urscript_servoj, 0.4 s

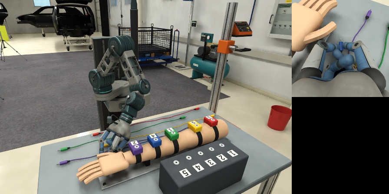R joints 54 -78 35 122 47 14 -154, 552 -225 6, 32 -64 -70, -85 13 -51, 0, tips 0 -15 156, 20 0 160, 0 -16 128, 24 0 97. Torso joints 530. Base. Camera 1150 -339 552, -81 40 -42, 44 90 1
servoj([0.9465, -1.3582, 0.6075, 2.1272, 0.8229, 0.2466, -2.6811])
rq_move(255)
set_thumb([0.000, -0.015, 0.156])
set_index([0.020, 0.000, 0.160])
set_middle([0.000, -0.016, 0.128])
set_ring([0.024, 0.000, 0.097])
set_torso([0.530])
set_base([0.000, 0.000, 0.0000])

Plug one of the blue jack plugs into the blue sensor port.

servoj([0.9469, -1.3529, 0.6032, 2.1249, 0.8169, 0.2500, -2.6912])
set_thumb([0.000, -0.001, 0.148])
set_index([0.005, 0.000, 0.153])
set_middle([0.000, -0.018, 0.127])
set_ring([0.023, 0.000, 0.099])
set_base([0.000, 0.000, 0.0002])
